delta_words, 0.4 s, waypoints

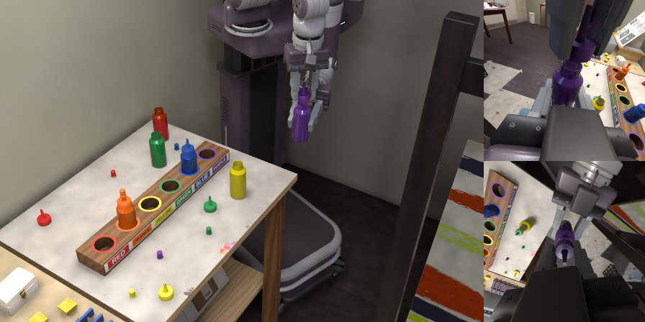R 146 697 1152, -1 100 1, 98 1 18, 32. L 146 782 1151, -34 26 -90, -94 0 35, 41. Base. Camera 997, 0 62 79, 100 0 0

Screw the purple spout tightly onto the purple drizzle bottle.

R down 3 tipaway 0 close 10 L right 0 close 8 B500500500
